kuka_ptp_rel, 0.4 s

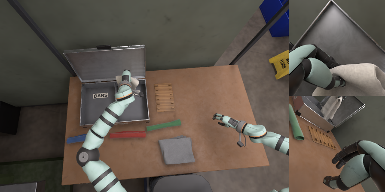R joints 103 96 -119 127 21 -2 70, 456 -240 962, 24 24 -94, 67 66 34, 28, tips 13 19 104, 18 60 105, 3 59 105. L joints 81 60 -59 83 59 -63 71, 711 244 1081, 42 0 -91, -91 -1 -42, 4, tips 6 -27 105, 18 -42 105, 3 -45 106. Torso joints 237. Base. Camera 296 191 1891, 34 -3 -94, -8 -100 0

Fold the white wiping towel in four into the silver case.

R: GRIP(28.3)
L: PTP_REL {A1 -4.64, A2 -1.83, A3 -0.16, A4 -1.10, A5 -7.35, A6 4.63, A7 1.67}
L: GRIP(0.0)
